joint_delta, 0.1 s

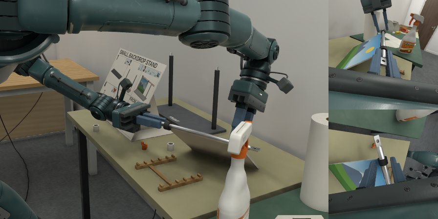R joints 86 11 -112 41 -73 98 -84, 532 -181 134, -40 -18 -90, -83 -35 44, 31. L joints 31 43 -73 95 14 24 -152, 435 20 119, 41 -91 1, -91 -41 -1, 12. Torso joints 350. Base. Camera -23 -804 465, 47 82 -31, 87 -49 2

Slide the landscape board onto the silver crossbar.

R543511496542520491623500 L497499504501494499492488 B500500500
